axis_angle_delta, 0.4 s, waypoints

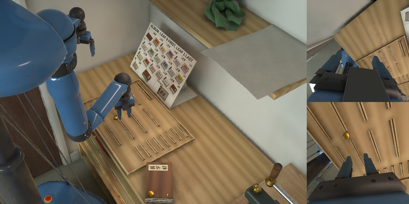R 409 -226 889, -3 1 -100, 71 -70 -3, 36. L 596 125 1026, 0 0 -100, 26 -96 0, 94. Base. Camera -533 -852 2136, 63 31 -72, 45 -89 1

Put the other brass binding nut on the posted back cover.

right position: 2.8 6.1 -3.3; rotation: 0.01 -0.13 0.99 13.9
base: 0.0 0.0 0.0
